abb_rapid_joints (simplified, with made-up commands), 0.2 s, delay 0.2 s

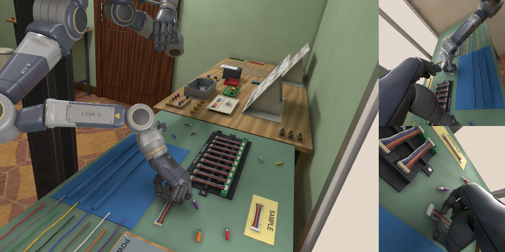R joints 93 49 -110 106 14 -62 37, 432 -362 1, -3 -20 -98, 99 -17 0, 3, tips 18 34 106, 19 59 108, 7 45 64, -10 43 57, -22 41 52. L joints 40 67 -48 131 95 -84 4, 289 22 317, 4 -25 -97, -17 95 -26, 96, tips 15 12 123, 21 -106 124, 4 -106 125, -13 -107 122, -28 -104 102. Torso joints 582. Base. Camera 487 -895 490, -6 90 -44, 98 12 12
T_ROB_R: MoveAbsJ [92.8,49.4,-109.6,106.2,14.2,-61.8,37.2], v10, fine, tool0;
T_ROB_R: g_MoveTo 3.0;
T_ROB_R: Set_thumb [17.6,33.6,106.2];
T_ROB_R: Set_index [18.7,58.5,108.1];
T_ROB_R: Set_middle [6.7,44.6,64.3];
T_ROB_R: Set_ring [-10.1,42.5,57.0];
T_ROB_R: Set_little [-22.1,41.5,51.7];
T_ROB_L: MoveAbsJ [40.1,67.3,-47.6,130.7,95.1,-84.5,3.9], v10, fine, tool0;
T_ROB_L: g_MoveTo 96.0;
T_ROB_L: Set_thumb [15.1,12.0,123.1];
T_ROB_L: Set_index [21.1,-105.7,124.2];
T_ROB_L: Set_middle [4.0,-106.2,125.3];
T_ROB_L: Set_ring [-12.5,-106.9,121.5];
T_ROB_L: Set_little [-28.1,-104.4,102.2];
Set_torso [581.6];
Set_base [0.0,0.0,0.0];

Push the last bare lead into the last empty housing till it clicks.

T_ROB_R: MoveAbsJ [92.7,49.3,-109.6,105.6,14.2,-61.3,37.1], v20, fine, tool0;
T_ROB_R: g_MoveTo 0.0;
T_ROB_R: Set_thumb [17.8,36.7,105.2];
T_ROB_R: Set_index [19.4,54.6,106.3];
T_ROB_R: Set_middle [6.7,44.7,64.5];
T_ROB_R: Set_ring [-10.2,42.6,56.9];
T_ROB_R: Set_little [-21.0,41.5,51.9];
